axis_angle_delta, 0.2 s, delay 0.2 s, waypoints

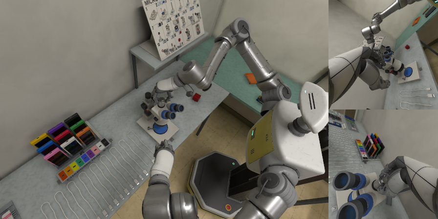R 641 3 314, 5 0 -100, 95 30 5, 26, tips 15 28 134, 25 71 135, 7 70 135, -11 45 61. L 547 279 339, 37 -40 -84, 6 91 -41, 48, tips 13 -19 134, 25 -83 135, 7 -83 135, -11 -44 71. Base. Camera 501 492 995, 13 -54 -83, -94 -34 7

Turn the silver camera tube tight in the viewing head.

right position: 0.0 0.0 0.0; rotation: 0.03 -0.03 -1.00 26.5; gripper: 1.2; thumb: 0.1 2.0 -0.6; index: -0.1 -1.0 -0.3; middle: 0.0 -1.0 -0.4; ring: 0.0 0.2 -0.1
left position: 0.0 0.0 0.0; rotation: 0.04 -0.21 0.98 0.4; gripper: 4.8; thumb: 0.0 0.1 0.0; index: 0.0 0.0 0.0; middle: 0.0 0.1 0.0; ring: 0.0 0.0 -0.1
base: 0.0 0.0 0.0
